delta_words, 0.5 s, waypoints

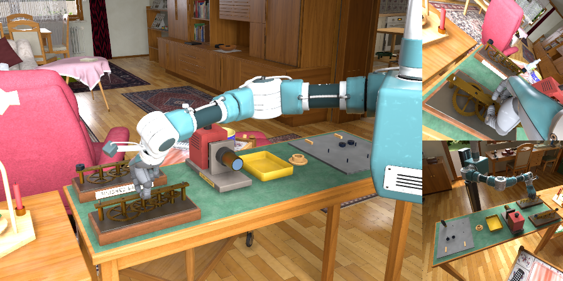R -179 482 937, 0 100 -1, -45 1 89, 6, tips 17 32 107, 18 60 108, 7 45 63, -10 42 56, -22 42 51. Base. Camera 553, 0 34 94, 100 1 0

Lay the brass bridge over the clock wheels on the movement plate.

R down 2 tipaway 0 close 6t501510494i502489494m500500500r500500500l500500500 B500499500
